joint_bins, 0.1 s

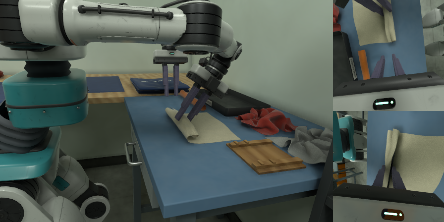R joints 90 18 -99 67 -61 102 -38, 425 -103 846, -53 3 -85, 85 -4 -53, 25. L joints 108 35 -108 102 -70 68 -31, 449 84 885, -1 -24 -97, -100 6 0, 27. Torso joints 289. Base. Camera 163 -715 1087, 30 90 -31, 95 -31 3

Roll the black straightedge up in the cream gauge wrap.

125 122 128 114 131 136 122 1 128 128 128 128 128 128 128 54 128 128 128 128
